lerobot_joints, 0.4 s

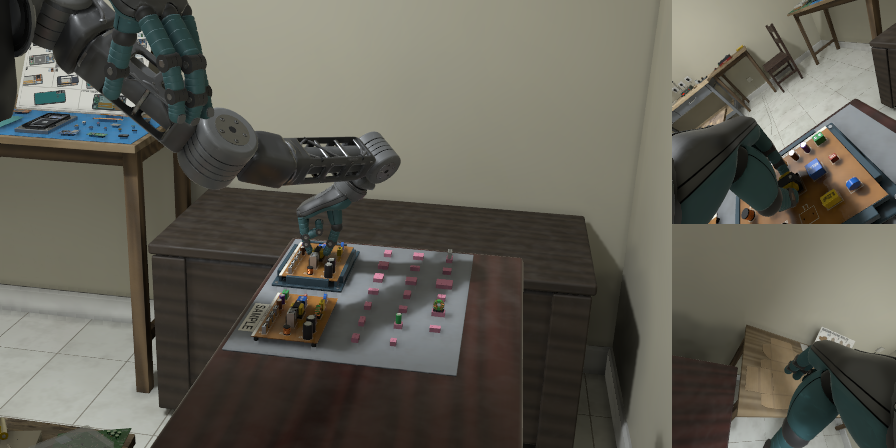R joints 98 24 -70 82 -117 93 -127, 632 -71 507, 0 0 -100, 100 0 0, 96, tips 15 -12 123, 21 106 124, 4 106 125, -13 107 122. L joints 48 16 93 64 -81 -102 122, 222 670 36, -1 -1 -100, 89 45 -1, 8, tips 15 -30 124, 15 -62 126, 7 -44 63, -10 -42 56. Torso joints 442. Base. Camera 1262 -611 682, -58 74 -34, 78 62 2
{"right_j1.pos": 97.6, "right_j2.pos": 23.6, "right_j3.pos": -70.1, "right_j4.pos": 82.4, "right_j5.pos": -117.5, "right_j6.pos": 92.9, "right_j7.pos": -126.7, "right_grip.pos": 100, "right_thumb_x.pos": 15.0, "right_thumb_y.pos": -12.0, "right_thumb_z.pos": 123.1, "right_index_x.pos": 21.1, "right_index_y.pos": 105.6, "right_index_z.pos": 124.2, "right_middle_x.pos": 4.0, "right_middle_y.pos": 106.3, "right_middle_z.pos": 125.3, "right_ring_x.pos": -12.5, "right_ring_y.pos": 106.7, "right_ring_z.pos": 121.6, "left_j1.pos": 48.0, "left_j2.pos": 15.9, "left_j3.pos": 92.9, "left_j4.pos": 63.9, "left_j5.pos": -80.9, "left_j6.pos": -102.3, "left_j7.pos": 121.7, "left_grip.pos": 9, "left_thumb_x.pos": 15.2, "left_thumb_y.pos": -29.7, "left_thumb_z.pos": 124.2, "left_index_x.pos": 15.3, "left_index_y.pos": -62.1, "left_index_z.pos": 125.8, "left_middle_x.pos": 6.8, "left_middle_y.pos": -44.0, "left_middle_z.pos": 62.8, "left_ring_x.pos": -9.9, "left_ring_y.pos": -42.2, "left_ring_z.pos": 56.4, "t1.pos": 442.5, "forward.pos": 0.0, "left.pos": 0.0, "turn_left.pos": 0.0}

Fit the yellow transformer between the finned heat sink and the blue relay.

{"right_j1.pos": 97.5, "right_j2.pos": 23.6, "right_j3.pos": -70.1, "right_j4.pos": 82.4, "right_j5.pos": -117.5, "right_j6.pos": 92.9, "right_j7.pos": -126.7, "right_grip.pos": 100, "right_thumb_x.pos": 14.9, "right_thumb_y.pos": -12.0, "right_thumb_z.pos": 123.1, "right_index_x.pos": 21.1, "right_index_y.pos": 105.6, "right_index_z.pos": 124.3, "right_middle_x.pos": 3.9, "right_middle_y.pos": 106.3, "right_middle_z.pos": 125.3, "right_ring_x.pos": -12.6, "right_ring_y.pos": 106.7, "right_ring_z.pos": 121.6, "left_j1.pos": 47.8, "left_j2.pos": 16.0, "left_j3.pos": 93.1, "left_j4.pos": 63.4, "left_j5.pos": -80.7, "left_j6.pos": -102.0, "left_j7.pos": 122.1, "left_grip.pos": 0, "left_thumb_x.pos": 18.2, "left_thumb_y.pos": -60.7, "left_thumb_z.pos": 111.2, "left_index_x.pos": 21.3, "left_index_y.pos": -31.1, "left_index_z.pos": 110.8, "left_middle_x.pos": 6.8, "left_middle_y.pos": -44.0, "left_middle_z.pos": 64.8, "left_ring_x.pos": -9.9, "left_ring_y.pos": -42.2, "left_ring_z.pos": 57.4, "t1.pos": 442.5, "forward.pos": 0.1, "left.pos": -0.1, "turn_left.pos": 0.0}
